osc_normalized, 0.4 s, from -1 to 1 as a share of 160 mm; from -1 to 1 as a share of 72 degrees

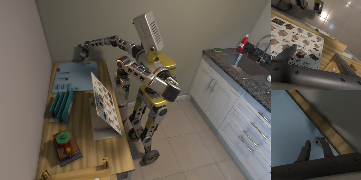R 410 -731 50, 27 -26 -93, -68 -73 0, 31. L 365 171 343, 0 0 -100, 0 100 0, 110. Base. Camera 704 880 1047, -39 -64 -66, -89 46 8

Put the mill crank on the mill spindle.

[-0.003, 0.004, -0.077, 0.000, 0.000, 0.019, 0.43, 0.000, 0.000, 0.000, 0.000, 0.000, 0.000, -1.00, 0.000, 0.000, 0.000]
